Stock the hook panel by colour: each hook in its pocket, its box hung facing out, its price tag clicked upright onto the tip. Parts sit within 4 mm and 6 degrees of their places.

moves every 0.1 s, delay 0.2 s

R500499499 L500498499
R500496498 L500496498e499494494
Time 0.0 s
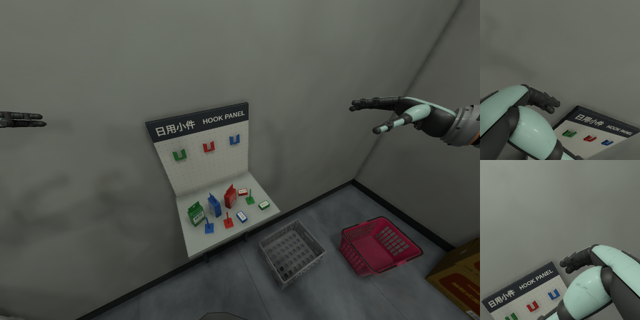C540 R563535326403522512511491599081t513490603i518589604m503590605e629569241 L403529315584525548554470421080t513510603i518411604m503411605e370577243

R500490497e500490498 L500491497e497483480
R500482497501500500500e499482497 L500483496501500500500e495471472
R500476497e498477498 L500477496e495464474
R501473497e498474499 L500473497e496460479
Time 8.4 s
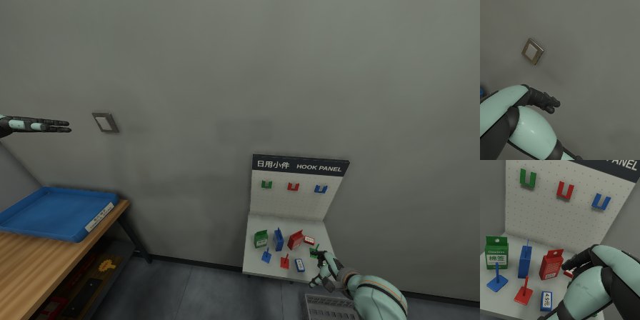C535 R558643307457588517537500593060t513489603i513587604m505537563e572632207 L406532326584525547553470421080t513510603i518411604m503411605e369562234

B503499525
B502500513
hold
hold
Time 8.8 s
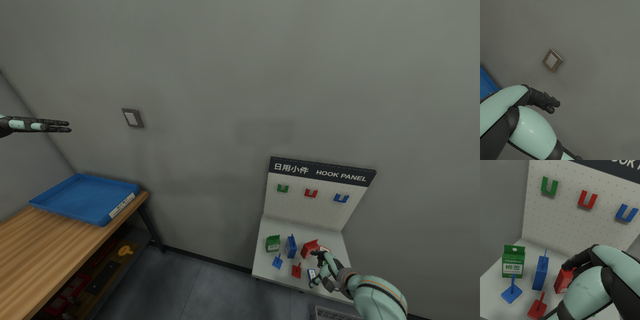C535 R558643307457588517537500593060t513489603i513587604m505537563e573632209 L406532326584525547553470421080t513510603i518411604m503411605e369562231

hold
R502504503t500505501i500494501 B500500500
R503511507t500509500i500489495
R505520513t500512495i500488491
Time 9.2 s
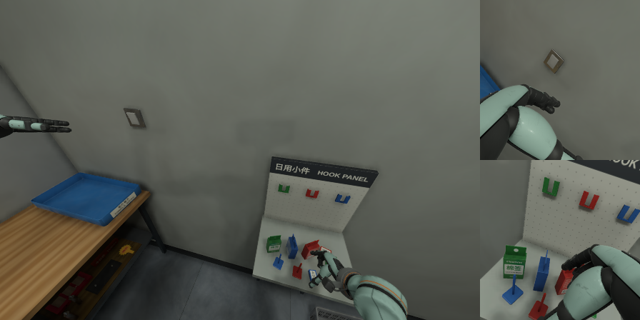C535 R558643307457588518537500593060t513490603i513587604m505537563e573632209 L406532326584525547553470421080t513510603i518411604m503411605e369562232

R506528518t500513489i500491489
R505533521t500512487i500492488
R505534520t500511490i501490493
R503528514t501511495i501490496
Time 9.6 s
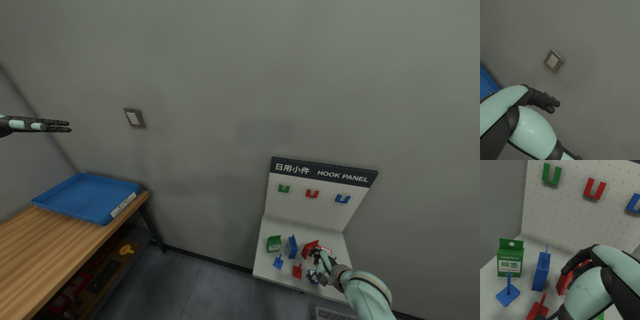C535 R560656315456588517537500593035t513506596i513571595m505537563e574632213 L406532326584525547553470421080t513510603i518411604m503411605e369562231

R502520508t501511498i501491499
R501510503t501512499i501493500
hold
Ri501495500
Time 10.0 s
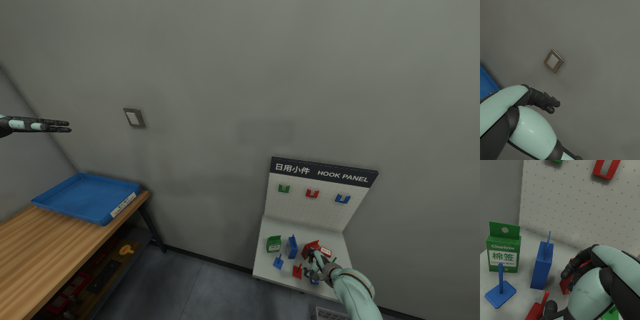C535 R560665319456588517537500593019t514517591i514561591m505537563e575632216 L406532326584525547553470421080t513510603i518411604m503411605e369562231

Rt499496500i500496499m500500499
Rt500495500i500498500m501500500
Rt501500500
Rt501503500i500500501
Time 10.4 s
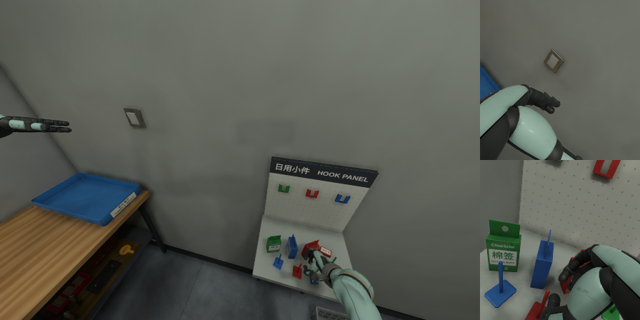C535 R560665319457588517537500593013t514521590i515555591m505536562e575632216 L406532326584525547553470421080t513510603i518411604m503411605e369562231

hold
R501504500t500504498i501495498m499500499
R500515501500499500500t499500500i500499500m499500500
R499524502t500504499i501495498m499500499
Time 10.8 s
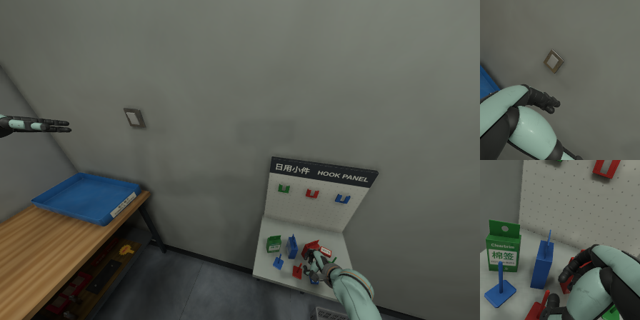C535 R560666319457588517537500593009t515524590i515555591m506536562e575632216 L406532326584525547553470421080t513510603i518411604m503411605e369562231

R498529502t500499501i500502501m500500501e503500504
R497528502t501502501i500499501e503499504
R498521501t500501500i500499500m501500500
R498515500t500500501i500499500m500501500
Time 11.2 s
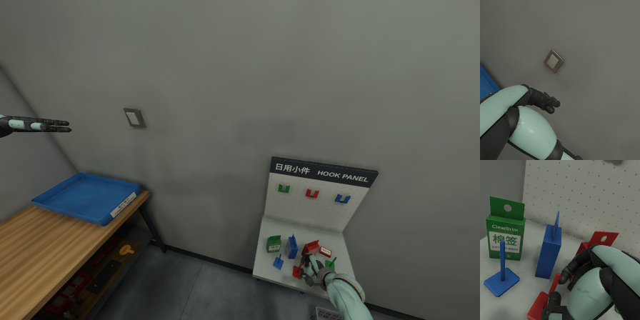C535 R559678320456588517537500593007t515525590i515553591m505536562e576632217 L406532326584525547553470421080t513510603i518411604m503411605e369562231

R499513500t500500499i500499500
R500509500t500503499i500497499m500500499
R500504500t500500499i499500500m500499500
Rt500502499i500498499m500500499
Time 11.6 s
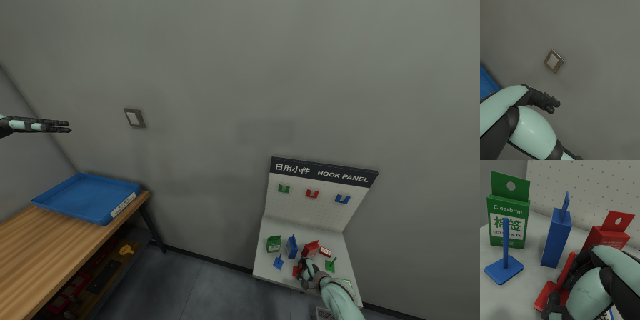C535 R558684320457588517537500593006t515526590i515551591m505537562e575632219 L406532326584525547553470421080t513510603i518411604m503411605e369562231

Rt500500501i500502501m500500501
Rt500500501
Rt500503501i500496501
Rt500504500
Rt500505500
Rt500504500i501495500
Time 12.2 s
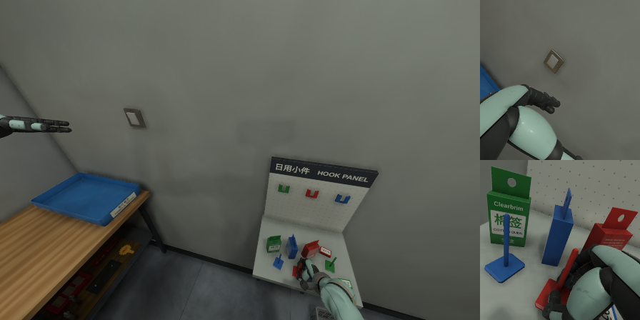C535 R558685320457588517537500593003t515528590i515550592m505537562e575632219 L406532326584525547553470421080t513510603i518411604m503411605e369562231

Ri501495499
Rt500499500i500498499
Rt500502498i500497497m500500498
Rm500500497
